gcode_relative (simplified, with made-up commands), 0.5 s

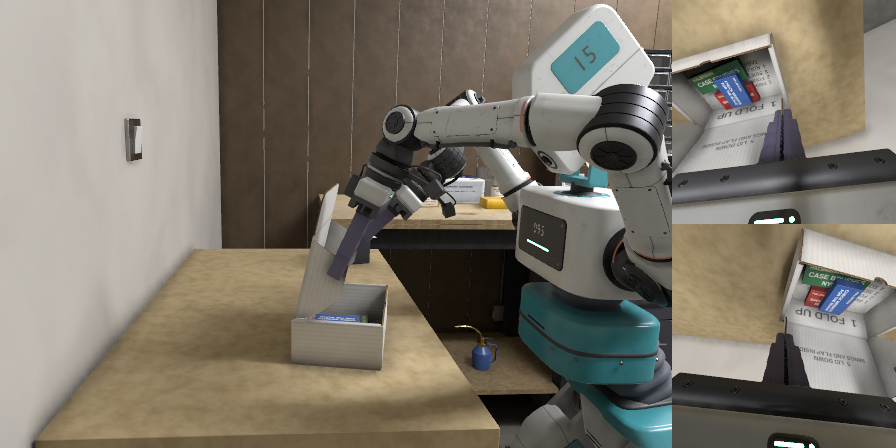R 511 -68 165, 71 -8 -70, 9 100 -2, 2. L 555 153 171, 40 -9 -91, 27 96 2, 2. Base. Camera 603 1004 404, -5 -98 -18, -100 5 2

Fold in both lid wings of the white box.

T1 G91 G1 X-17.3 Y10.9 Z-25.5 A1.2 B-16.0 C-7.7 S0.0
T2 G91 G1 X-23.1 Y-2.3 Z-24.4 A-6.4 B-14.8 C9.0 S0.0
